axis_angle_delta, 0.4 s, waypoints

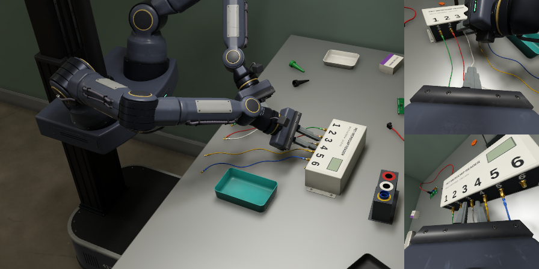R 732 -7 46, 76 35 -55, 1 -85 -53, 18. L 577 38 43, 71 -40 -58, -49 -87 1, 0. Camera 1183 -1253 1179, -43 65 -63, 87 48 -10

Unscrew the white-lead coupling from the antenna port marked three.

right position: 0.2 0.1 -0.2; rotation: -0.33 -0.09 0.94 0.2; gripper: 0.0
left position: 0.0 0.0 0.0; rotation: -0.41 -0.30 0.86 0.1
